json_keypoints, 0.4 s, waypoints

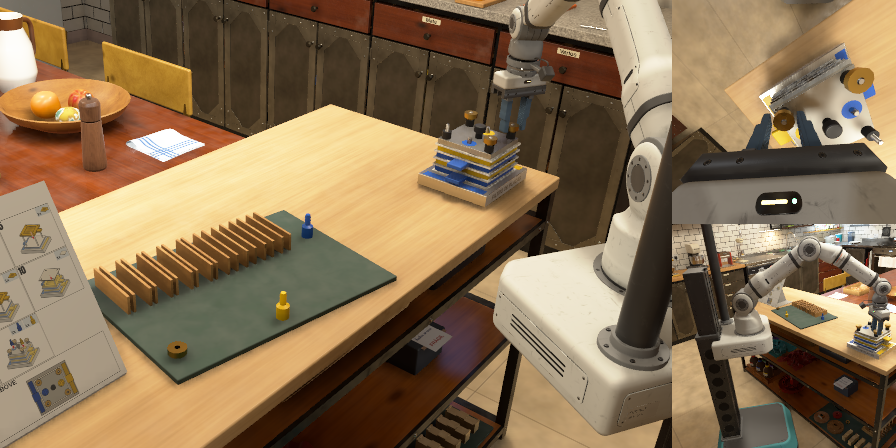R 687 -174 140, -1 0 -100, -7 100 0, 36. Base. Camera -692 854 775, 80 -36 -48, -38 -92 5
{"arm": {"points": [688.1, -174.5, 259.6, 689.4, -202.3, 139.5, 685.6, -146.5, 139.6]}, "base": [0.0, 0.0, 0.000]}

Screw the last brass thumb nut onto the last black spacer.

{"arm": {"points": [683.8, -164.3, 295.6, 685.2, -194.7, 175.5, 681.2, -133.6, 175.7]}, "base": [-1.1, 0.0, 0.000]}
